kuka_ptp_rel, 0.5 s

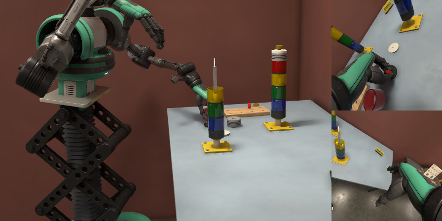R joints 29 73 29 120 82 -109 22, 379 -400 426, 0 0 -100, 100 0 0, 96, tips 15 -12 123, 21 106 124, 4 106 125, -13 107 122, -28 104 102. L joints 29 57 -44 115 43 -50 20, 477 171 44, 4 -3 -100, -87 49 -6, 5, tips 15 -37 124, 24 -57 126, 7 -57 125, -10 -43 56, -22 -41 51. Torso joints 237. Base. Camera 743 -1616 580, -23 94 -27, 97 23 -6

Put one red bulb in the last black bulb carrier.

L: PTP_REL {A1 -0.41, A2 -0.09, A3 -0.15, A4 -0.36, A5 -0.36, A6 0.58, A7 -0.07}
L: GRIP(0.0)
